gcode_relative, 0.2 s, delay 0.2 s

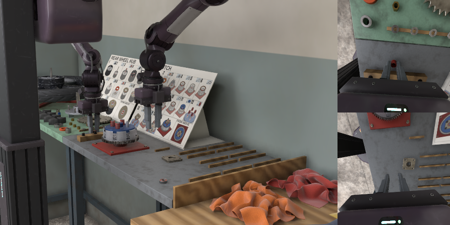R 288 -126 132, 0 0 -100, 100 1 0, 24. L 276 310 24, 0 0 -100, 100 0 0, 15. Base. Camera -521 -1466 508, 53 82 -21, 84 -54 0

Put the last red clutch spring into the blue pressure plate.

T2 G91 G1 X0.0 Y-0.4 Z4.8 A0.0 B0.0 C0.0 S11.5
